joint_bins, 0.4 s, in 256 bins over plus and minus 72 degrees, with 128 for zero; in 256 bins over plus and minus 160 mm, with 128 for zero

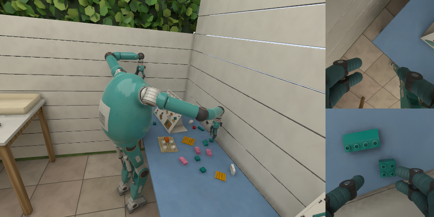R joints 63 57 -59 62 81 -79 -32, 545 -401 68, 1 0 -100, 68 74 1, 44, tips 0 -31 146, 12 30 147, -12 30 147. L joints 80 110 -65 108 -70 92 -53, 341 468 331, 0 0 -100, 30 -95 0, 50, tips 0 34 145, 12 -33 146, -12 -33 146. Torso joints 486. Base. Camera -549 -1040 827, 58 70 -42, 80 -60 9

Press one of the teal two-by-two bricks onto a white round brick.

128 128 128 128 128 128 128 90 128 128 128 128 128 128 128 128 128 128 128 128 128 128 128 128 101 128 128 128 128 128 128 128 128 128 128 128 121 134
